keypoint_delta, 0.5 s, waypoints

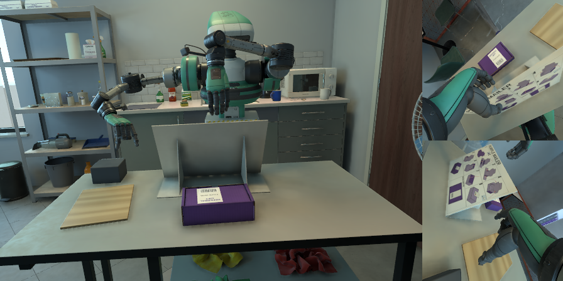R -350 283 1061, 10 97 -22, 84 -20 -51, 72, tips 15 -12 123, 15 105 123, 7 44 74, -10 41 66, -22 39 59. L 2 132 978, 0 88 48, 0 -48 88, 51, tips 15 -14 124, 21 -80 125, 4 -80 125, -13 -80 122, -27 -82 109. Base. Camera 456, -1 25 97, 100 5 0

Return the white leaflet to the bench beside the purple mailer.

R501500500496500503503499498t500500500i500500500m500500500r500500500l500500499 L556488595514510501499514445t500515500i500485500m500486500r500485500l500486497 B500500500
